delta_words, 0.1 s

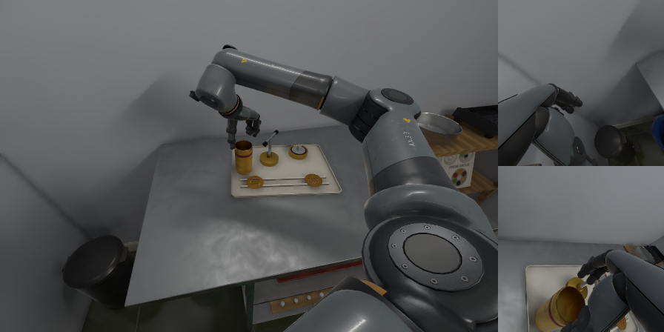R -20 370 539, 1 100 -1, 65 0 76, 77, tips 17 0 124, 28 93 125, 6 94 124, -13 40 66. L -449 205 251, 0 100 0, 53 0 -85, 96, tips 17 13 122, 29 -106 123, 6 -107 125, -18 -107 121. Base. Head -32 42. Camera 1332, 0 67 74, 100 0 0

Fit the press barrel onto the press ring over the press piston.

R right 1 down 5 close 1t500500500i500499500m500499500r500500500 L right 0 B500500500 E500500
